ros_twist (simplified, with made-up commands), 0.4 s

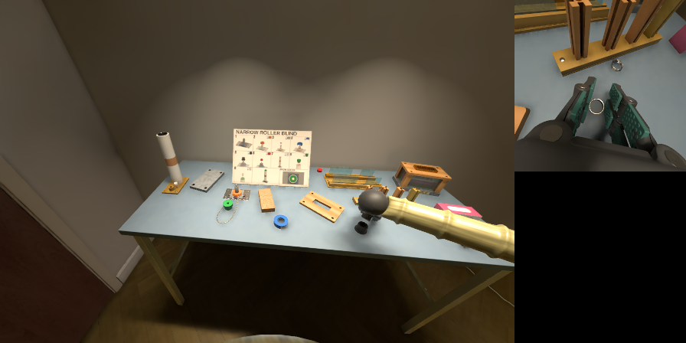R 560 -615 32, 36 -59 -72, -86 -52 0, 26. Head -11 34. Camera 137 -18 608, 81 -16 -56, -19 -98 0

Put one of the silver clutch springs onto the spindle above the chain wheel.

twist: {linear: {x: 0.001, y: 0.001, z: 0.011}, angular: {x: 0.00, y: 0.00, z: 0.00}}
gripper: {position: 0.016}
head: {pan: 0.00, tilt: 0.00}
